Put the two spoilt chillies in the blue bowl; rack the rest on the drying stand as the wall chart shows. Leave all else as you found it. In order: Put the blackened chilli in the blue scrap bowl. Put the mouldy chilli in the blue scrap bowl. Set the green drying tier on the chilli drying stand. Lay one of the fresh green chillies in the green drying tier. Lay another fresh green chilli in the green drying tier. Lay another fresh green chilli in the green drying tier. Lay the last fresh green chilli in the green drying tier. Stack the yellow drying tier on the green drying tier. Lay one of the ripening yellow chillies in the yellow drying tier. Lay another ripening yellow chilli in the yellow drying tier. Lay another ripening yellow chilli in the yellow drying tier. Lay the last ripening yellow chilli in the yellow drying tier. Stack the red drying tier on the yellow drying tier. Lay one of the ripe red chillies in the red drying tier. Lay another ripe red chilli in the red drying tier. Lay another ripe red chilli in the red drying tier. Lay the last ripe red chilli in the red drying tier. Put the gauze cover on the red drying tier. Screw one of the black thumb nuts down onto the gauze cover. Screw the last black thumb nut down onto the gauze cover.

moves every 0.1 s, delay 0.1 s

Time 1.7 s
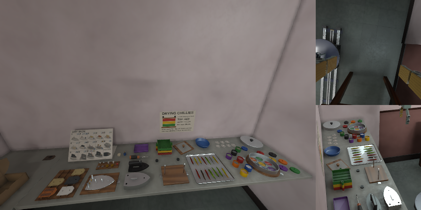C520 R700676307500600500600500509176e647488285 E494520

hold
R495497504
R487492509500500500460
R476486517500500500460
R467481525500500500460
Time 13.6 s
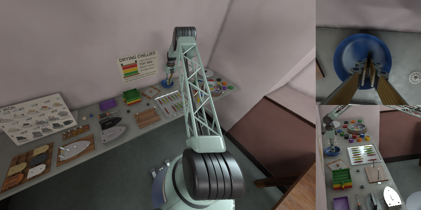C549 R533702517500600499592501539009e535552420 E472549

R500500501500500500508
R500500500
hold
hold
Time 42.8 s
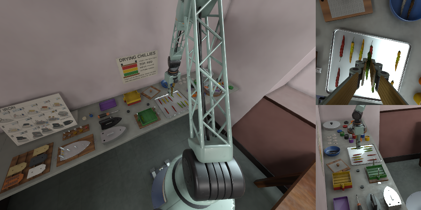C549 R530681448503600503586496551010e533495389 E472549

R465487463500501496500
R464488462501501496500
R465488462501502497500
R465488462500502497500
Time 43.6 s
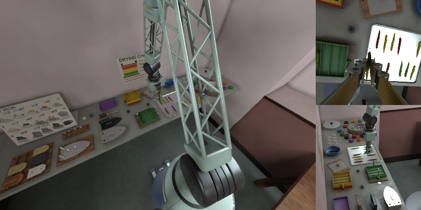C549 R499669415515598509587482547010e503478367 E472549

R466495463499501498500
R467503465499501499500
R477519474
R487535485498501500500
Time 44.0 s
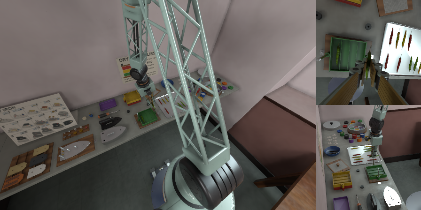C549 R484668400519598511587478545010e489474356 E472549

R495547495
R499551498499500501500
R501544499
R500534499
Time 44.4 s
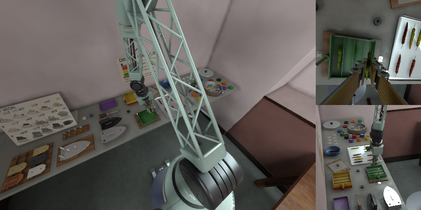C549 R482688397520598509587478545010e479488367 E472549

R500520500
R499510501
R500503501
hold
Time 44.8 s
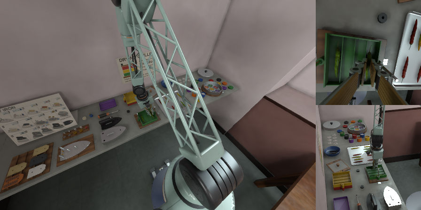C549 R482696397519598509587479545010e475497374 E472549

R500500500
hold
hold
R500500500500500500507
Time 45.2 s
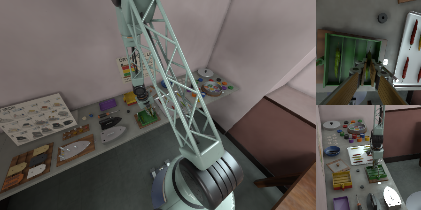C549 R482697397519598509587479545010e475497374 E472549

hold
hold
hold
hold
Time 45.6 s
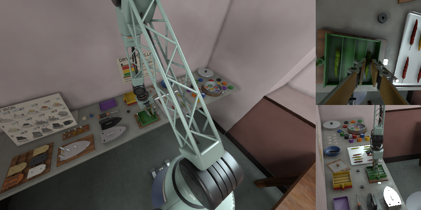C549 R482697397519598509587479545018e475497374 E472549

hold
R500489500
R500477500
R501463500
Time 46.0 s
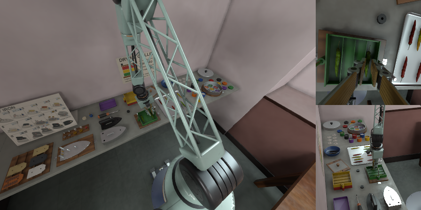C549 R482693397519598510587479545018e476495373 E472549

R500456501
R501451500
R504451501499502500510
R516463507499508500500
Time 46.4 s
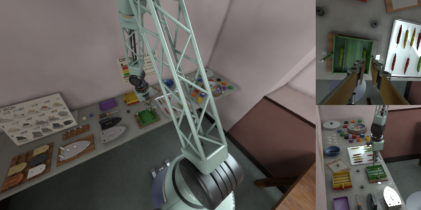C549 R483673397518598510587479545018e483480360 E472549

R528479513499516501500
R536496517498528501500
R539507516498538502500
R536512516500542502500
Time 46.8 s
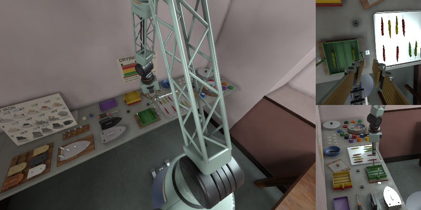C549 R495666403518598502597482515028e496473358 E472549

R533512514501543502500
R529511513501542501500
R529512513501542501500
R529512513502542502500
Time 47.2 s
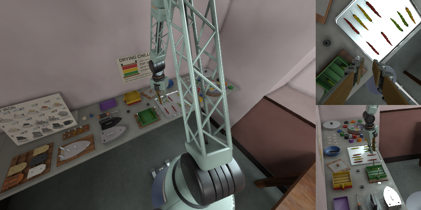C549 R509671409512599492586486452028e509478369 E472549

R530511512503542501500
R530512513504542501500
R528512513504542501500
R530511513503542500500
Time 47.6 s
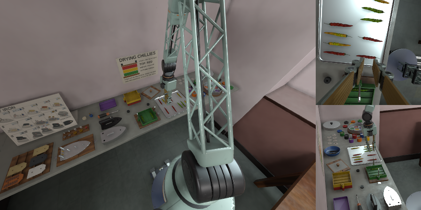C549 R522677414503599490538490408028e523483377 E472549

R529511513503542499500
R529512513504542499500
R530512513504542498500
R531512513504542498500
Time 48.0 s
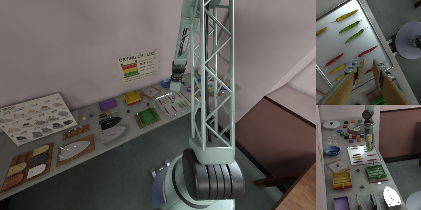C549 R535682420498600494474494404028e536487382 E472549

R532513515503542497500
R536517516503537497500
R538522517503531497500
R528523512502520498500
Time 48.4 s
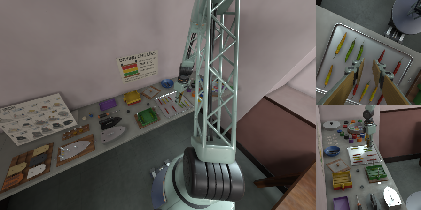C549 R550689427498600498423498436028e547492387 E472549

R515521507501509498500
R505514502
hold
hold
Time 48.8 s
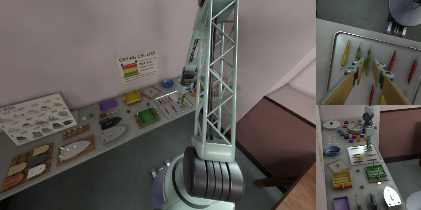C549 R557697429499600499415499447028e553500392 E472549

hold
R500507500
R501513499
R501515499
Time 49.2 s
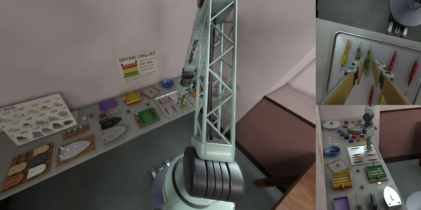C549 R557698429500600499415500447028e553501393 E472549

R501511499
R500506499
R500502500
hold
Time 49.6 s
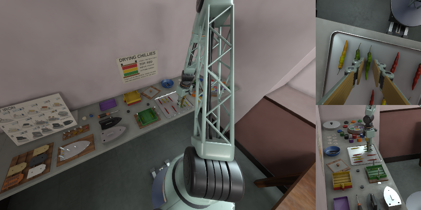C549 R557702429500600499415500447028e553504396 E472549

R500500501500501500482
R500500500
hold
hold
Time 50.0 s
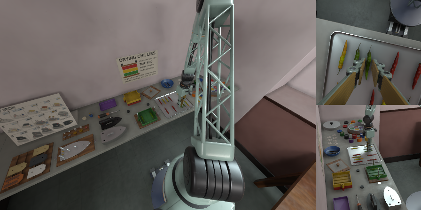C549 R557702429500600499415500447015e553505396 E472549

hold
hold
R500489500
R499477500500499500500
R492464496500495500500
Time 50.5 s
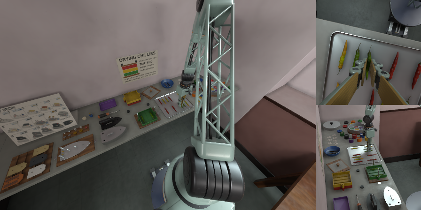C549 R557701429500600499415500447011e553503395 E472549

R483458492500489500500
R472460488500480500500
R463467484499471500500
R459477483499463500500
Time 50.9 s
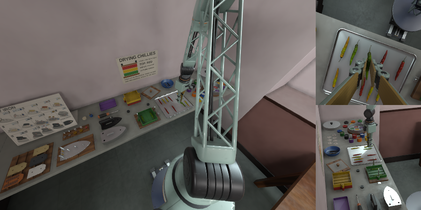C549 R550684426500600501426501433011e547489384 E472549

R458483481499459501500
R459488482498457501500
R459491482498456501500
R459492482499456501500
